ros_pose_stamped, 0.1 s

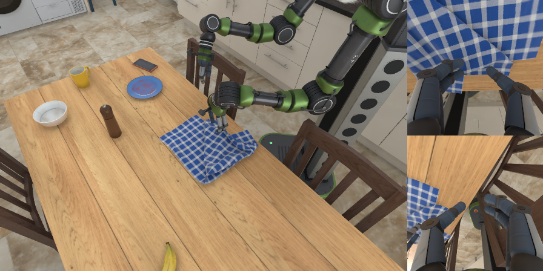R 597 30 893, 0 0 -100, -16 -99 0, 33, tips 0 -26 146, 12 25 146, -12 25 146. L 513 273 834, -1 1 -100, 60 -80 -1, 40, tips 0 29 146, 12 -28 146, -12 -28 147. Camera 469 1002 1640, 9 -63 -77, -99 -14 0
right_pose: {position: {x: 0.5968, y: 0.0300, z: 0.8930}, orientation: {x: 0.997, y: -0.079, z: 0.001, w: 0.001}}
right_gripper: {position: 0.0334}
right_thumb: {thumb_x: 0.0000, thumb_y: -0.0260, thumb_z: 0.1455}
right_index: {index_x: 0.0115, index_y: 0.0246, index_z: 0.1461}
right_middle: {middle_x: -0.0115, middle_y: 0.0246, middle_z: 0.1461}
left_pose: {position: {x: 0.5134, y: 0.2731, z: 0.8344}, orientation: {x: -0.949, y: -0.314, z: 0.003, w: 0.006}}
left_gripper: {position: 0.0397}
left_thumb: {thumb_x: 0.0000, thumb_y: 0.0291, thumb_z: 0.1456}
left_index: {index_x: 0.0115, index_y: -0.0278, index_z: 0.1464}
left_middle: {middle_x: -0.0115, middle_y: -0.0276, middle_z: 0.1467}

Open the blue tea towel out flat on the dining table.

right_pose: {position: {x: 0.5965, y: 0.0301, z: 0.8931}, orientation: {x: 0.997, y: -0.079, z: 0.001, w: 0.001}}
right_gripper: {position: 0.0342}
right_thumb: {thumb_x: 0.0000, thumb_y: -0.0265, thumb_z: 0.1448}
right_index: {index_x: 0.0115, index_y: 0.0249, index_z: 0.1461}
right_middle: {middle_x: -0.0115, middle_y: 0.0249, middle_z: 0.1461}
left_pose: {position: {x: 0.5213, y: 0.2291, z: 0.8225}, orientation: {x: -0.944, y: -0.330, z: 0.026, w: 0.001}}
left_thumb: {thumb_x: 0.0000, thumb_y: 0.0296, thumb_z: 0.1448}
left_index: {index_x: 0.0115, index_y: -0.0287, index_z: 0.1466}
left_middle: {middle_x: -0.0115, middle_y: -0.0279, middle_z: 0.1467}
